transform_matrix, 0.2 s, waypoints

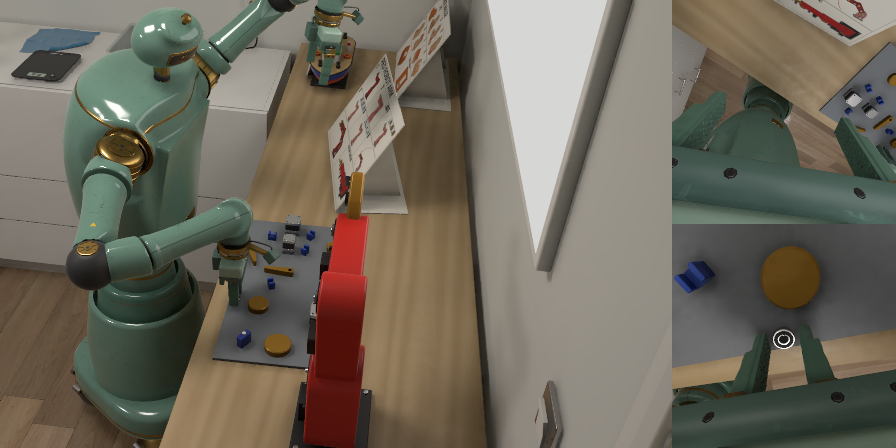R 397 -339 24, 0 0 -100, 16 -99 0, 30. L 440 176 342, -14 -2 -99, 48 -88 -5, 110. Base. Camera 808 -1513 1128, -14 80 -59, 97 21 6
right matrix: 0.988 0.157 0.004 0.397 0.157 -0.988 0.005 -0.339 0.005 -0.004 -1.000 0.024; gripper: 0.030
left matrix: 0.865 0.481 -0.141 0.440 0.483 -0.875 -0.023 0.176 -0.134 -0.049 -0.990 0.342; gripper: 0.110
base: 0.000 0.000 0.000

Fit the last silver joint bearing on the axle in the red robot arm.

right matrix: 0.986 0.165 0.003 0.396 0.165 -0.986 0.005 -0.338 0.004 -0.004 -1.000 0.023; gripper: 0.000
